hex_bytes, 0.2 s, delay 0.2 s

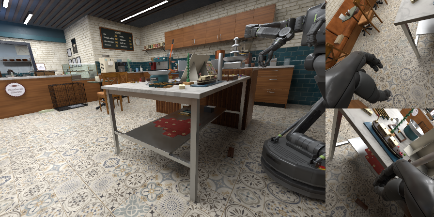R 731 4 1050, 0 100 1, -95 -1 32, 0, tips 15 42 124, 23 51 125, 6 50 125, -10 41 60, -21 41 55. L 654 -78 623, 0 100 -1, 100 0 8, 56, tips 15 -11 124, 24 -82 125, 7 -82 125, -10 -40 66, -21 -39 59. Base. Camera 934, -1 27 96, 100 4 0

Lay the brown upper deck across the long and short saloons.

8297C985C89686C89BFFF8008008008008008008008008008008008008008008008008008008008008006B0800800800800800800800800800800800800800800800800800800
